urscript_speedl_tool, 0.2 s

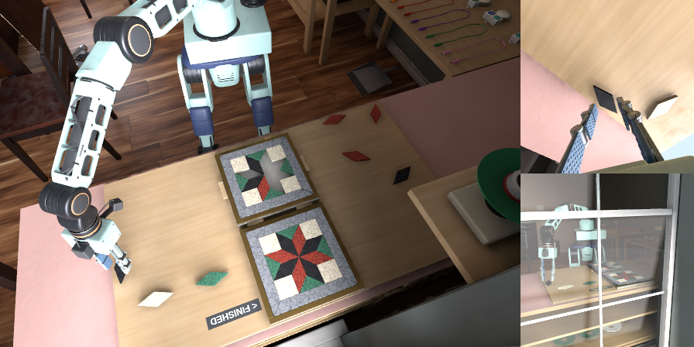R -414 817 220, -4 98 -19, 98 0 -21, 44. Base. Camera 870, -4 86 51, 100 4 0

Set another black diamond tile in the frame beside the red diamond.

speedl(in_tool([0.009, 0.001, 0.042, 0.00, 0.00, 0.00]), a=5)
rq_move(173)
set_base([0.000, 0.000, 0.00])
